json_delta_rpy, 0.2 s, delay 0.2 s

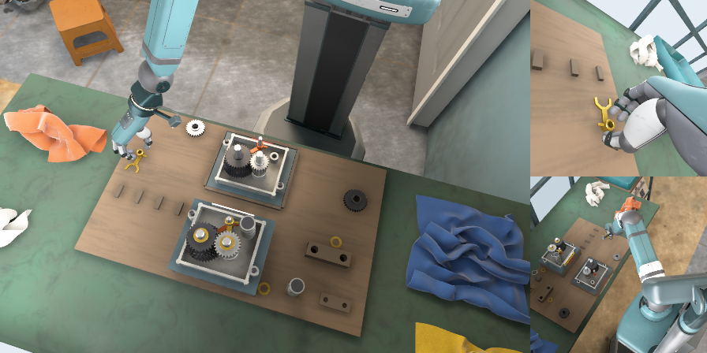R 583 -368 48, 0 0 -100, 80 -60 0, 28, tips 15 26 124, 24 68 125, 6 68 125. Base. Camera 864 81 858, -38 -13 -92, -38 93 3

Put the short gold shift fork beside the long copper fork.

{"arm": {"position": {"x": 0.1, "y": -0.1, "z": -0.7}}}
